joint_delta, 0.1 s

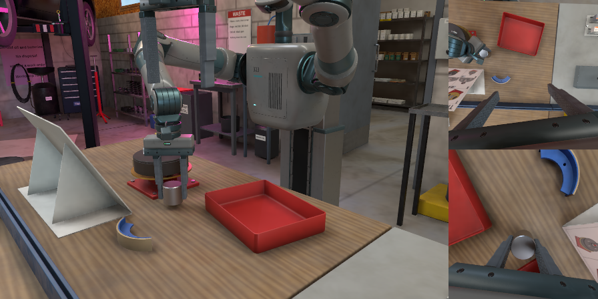R joints 105 -5 -119 78 -67 65 24, 601 120 38, -1 -1 -100, 77 -64 0, 54. L joints 122 34 -105 53 -71 108 -147, 709 379 378, 0 0 -100, -24 97 0, 128. Torso joints 642. Camera 1043 963 437, -57 -77 -28, -80 60 -2

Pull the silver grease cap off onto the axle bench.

R488498491501488487506490 L500501500501500500501500
